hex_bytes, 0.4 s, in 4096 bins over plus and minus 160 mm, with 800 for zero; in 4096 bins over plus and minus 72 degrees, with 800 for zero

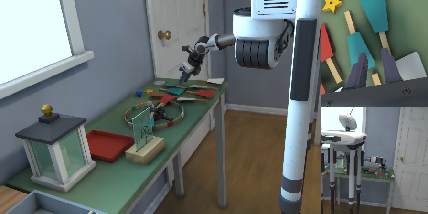R 58 503 1426, -43 81 39, 68 1 73, 24. Base. Camera 565, -4 40 91, 99 11 0

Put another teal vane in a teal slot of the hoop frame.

8198EA84E82282F7C7C79800800800
